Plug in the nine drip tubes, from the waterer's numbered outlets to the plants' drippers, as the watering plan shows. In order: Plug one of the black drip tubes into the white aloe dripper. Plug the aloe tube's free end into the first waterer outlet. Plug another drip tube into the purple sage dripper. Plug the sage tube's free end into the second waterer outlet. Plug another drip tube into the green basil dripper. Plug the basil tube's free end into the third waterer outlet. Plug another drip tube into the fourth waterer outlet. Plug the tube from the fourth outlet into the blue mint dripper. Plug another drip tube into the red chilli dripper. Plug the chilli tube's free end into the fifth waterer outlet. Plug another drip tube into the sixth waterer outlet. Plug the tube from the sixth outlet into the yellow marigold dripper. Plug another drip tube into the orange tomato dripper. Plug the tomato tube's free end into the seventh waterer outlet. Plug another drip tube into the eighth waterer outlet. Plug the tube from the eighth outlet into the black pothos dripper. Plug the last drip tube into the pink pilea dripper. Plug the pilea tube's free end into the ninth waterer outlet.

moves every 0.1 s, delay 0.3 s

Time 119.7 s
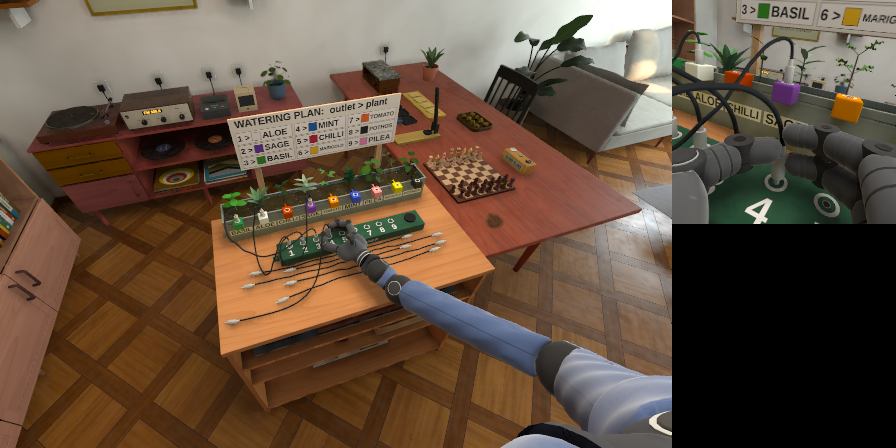C546 R495708443438507578577489562001t500487659i515508660m485512662e619663301

R500509498
hold
hold
hold
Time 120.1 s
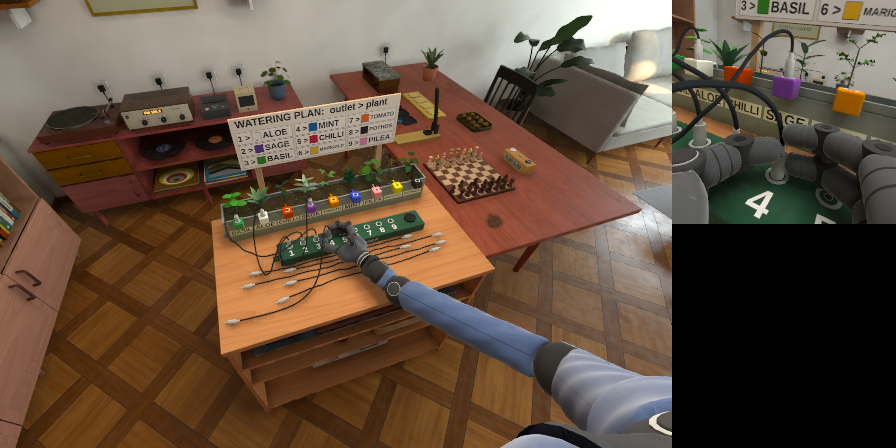C546 R495710443438507578577490563001t500487659i515508660m485512662e618664301

R500502498i500499499m500496497
R500499498t500498499i500505500m500502498
R503498494t500492500i500511500m500508498
R508495488t500490501i500513500m500510499
R516491479501499496500t500491501e525489490
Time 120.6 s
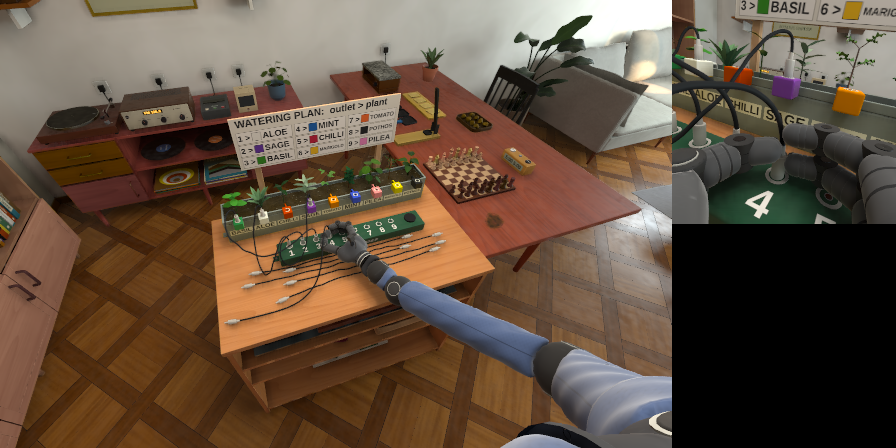C546 R495710443438507578577490563001t500486659i515508660m485511661e618664301

R524485473502499492500t500496500e538481489
R533479474503498487500t500499499e548471492
R537473478503497483500e552463496
R526466481503496481500t500501500e546461502
